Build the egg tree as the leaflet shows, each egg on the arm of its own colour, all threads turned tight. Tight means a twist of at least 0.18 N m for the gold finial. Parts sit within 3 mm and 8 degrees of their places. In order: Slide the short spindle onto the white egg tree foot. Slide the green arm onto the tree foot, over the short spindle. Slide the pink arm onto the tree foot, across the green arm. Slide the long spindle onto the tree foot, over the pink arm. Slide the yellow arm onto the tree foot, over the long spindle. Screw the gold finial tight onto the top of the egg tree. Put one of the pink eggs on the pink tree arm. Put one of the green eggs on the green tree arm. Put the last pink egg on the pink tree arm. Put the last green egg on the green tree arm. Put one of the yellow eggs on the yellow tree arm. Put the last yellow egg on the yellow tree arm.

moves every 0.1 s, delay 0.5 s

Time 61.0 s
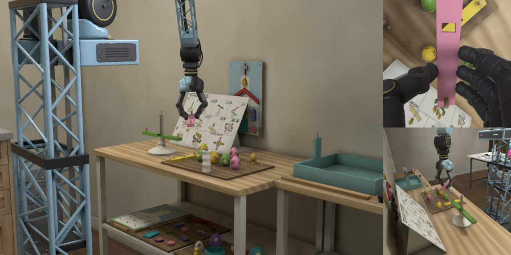C509 R498582826500600500400500508025t500475675i530523678m500523678r470524678e481415765

R477491529500520501500e474504515
R477493528500519500500t500513495e475505514
R478496524500517500500e477507513
R482500518500513500500
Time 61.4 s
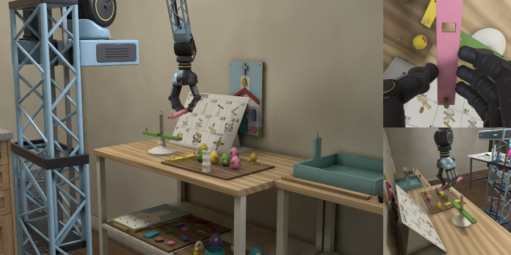C509 R491576839500600500407500537025t500475675i530523678m500523678r470524678e471414771

R488505511501509500500
R494505505
R499501501500501500500
R501499500
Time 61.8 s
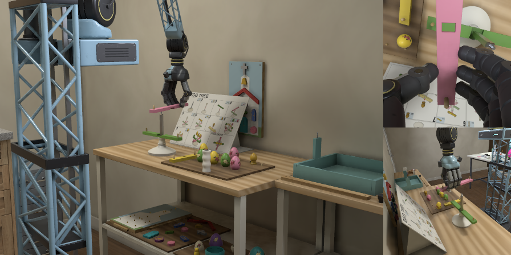C509 R482572851500600500421500561025t500475675i530523678m500523678r470524678e460416777

hold
R500500501
R499500506500501501500
R498501513
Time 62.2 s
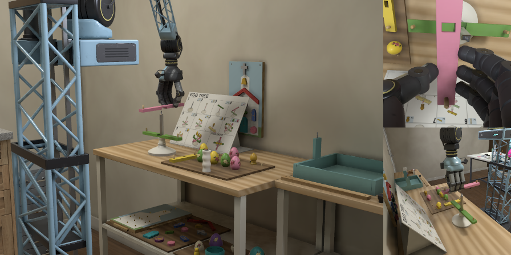C509 R476573857500600501431499572025t500475675i530523678m500523678r470524678e454418781

R497504520500502502500
R496509523
R498514516500501501500
R499518505
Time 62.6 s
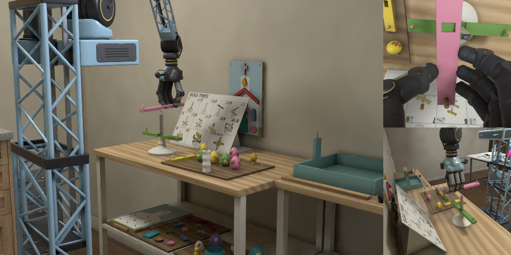C509 R476573858500600500431500572025t500475675i530523678m500523678r470524678e454419781

R500515500
R500511499
R500507500
R500506499
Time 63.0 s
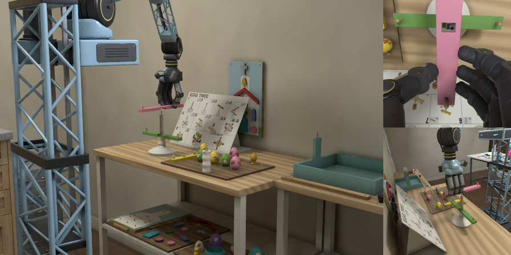C509 R475576866498600500432498574025t500475675i530523678m500523678r470524678e454427785

R500505500
R500504499
R500502500
hold
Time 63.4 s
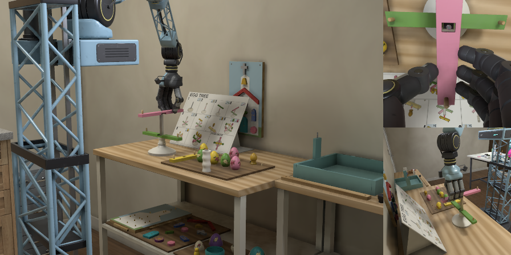C509 R475581866497600500433498574025t500475675i530523678m500523678r470524678e455430786

hold
hold
R500503499t500513496i500491497
R500508499
